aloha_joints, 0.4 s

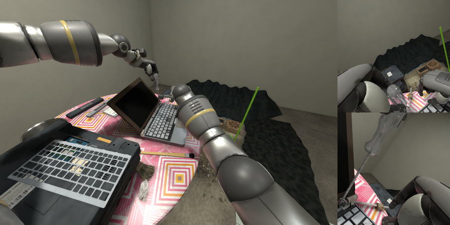R joints 113 -19 -44 47 8 -44 33, 915 237 63, 33 28 -90, 85 34 41, 7, tips 13 25 105, 13 53 106, 6 37 62, -8 34 55, -18 33 50. L joints -7 122 56 86 104 -37 30, 868 303 179, 10 -33 -94, -99 -1 -11, 7, tips 14 -25 104, 13 -51 105, 5 -38 52, -9 -36 47, -18 -35 43. Torso joints 6. Camera 412 35 387, 72 32 -61, 40 -91 0
[-0.120, 2.127, 0.978, 1.507, 1.814, -0.640, 0.519, 0.09, 0.014, -0.025, 0.104, 0.013, -0.051, 0.105, 0.005, -0.038, 0.052, -0.009, -0.036, 0.047, -0.018, -0.035, 0.043, 1.978, -0.337, -0.764, 0.817, 0.136, -0.775, 0.571, 0.09, 0.013, 0.025, 0.105, 0.013, 0.053, 0.106, 0.006, 0.037, 0.062, -0.008, 0.034, 0.055, -0.018, 0.033, 0.050, 0.006]

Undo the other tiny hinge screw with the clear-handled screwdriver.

[0.005, 2.173, 0.808, 1.640, 1.402, -0.653, 1.214, 0.00, 0.014, -0.044, 0.097, 0.016, -0.032, 0.097, 0.005, -0.038, 0.052, -0.009, -0.035, 0.047, -0.018, -0.034, 0.044, 1.981, -0.340, -0.764, 0.809, 0.137, -0.771, 0.570, 0.09, 0.013, 0.026, 0.104, 0.013, 0.053, 0.106, 0.006, 0.037, 0.062, -0.008, 0.034, 0.055, -0.018, 0.033, 0.050, 0.005]
